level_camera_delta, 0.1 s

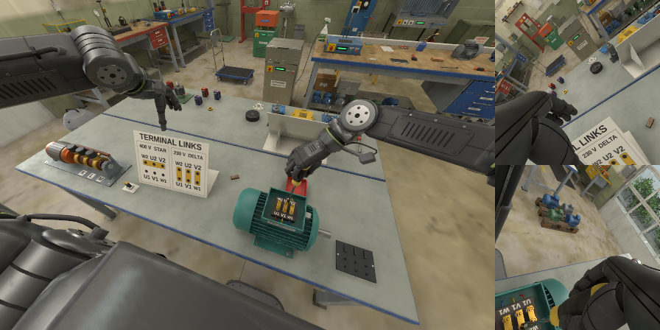R 154 387 284, 1 100 7, -97 3 -23, 22, tips 13 22 104, 17 54 105, 3 59 105, -10 50 102, -23 53 91. L -220 275 412, 0 100 0, -12 0 -99, 81, tips 13 10 103, 18 -89 104, 3 -90 105, -11 -90 102, -24 -88 86. Base. Camera 802, 0 77 64, 100 0 0

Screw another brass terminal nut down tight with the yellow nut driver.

R499499500500485500485t501528489i500485495m501489496r501497499l500499500 L498500500 B500500500
